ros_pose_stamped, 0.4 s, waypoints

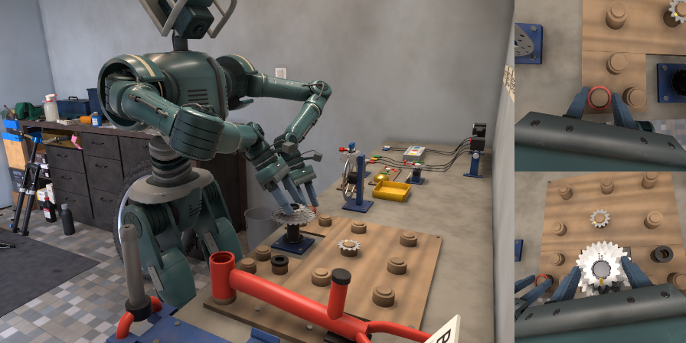R 384 -18 111, 54 10 -84, 17 -99 -1, 74. L 356 162 35, 44 -9 -90, -21 -98 0, 42. Base. Camera 777 -834 469, -50 82 -28, 86 51 -3
right_pose: {position: {x: 0.3843, y: -0.0180, z: 0.1107}, orientation: {x: -0.955, y: -0.081, z: -0.284, w: 0.028}}
right_gripper: {position: 0.0736}
left_pose: {position: {x: 0.3564, y: 0.1621, z: 0.0353}, orientation: {x: 0.968, y: -0.101, z: 0.227, w: 0.022}}
left_gripper: {position: 0.0421}
base: {forward: 0.0000, left: 0.0000, turn_left: 0.000}

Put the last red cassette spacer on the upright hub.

right_pose: {position: {x: 0.3849, y: -0.0212, z: 0.1219}, orientation: {x: -0.955, y: -0.094, z: -0.279, w: 0.028}}
left_pose: {position: {x: 0.3562, y: 0.1611, z: 0.0453}, orientation: {x: 0.968, y: -0.101, z: 0.227, w: 0.022}}
left_gripper: {position: 0.0374}
base: {forward: -0.0002, left: -0.0001, turn_left: 0.000}
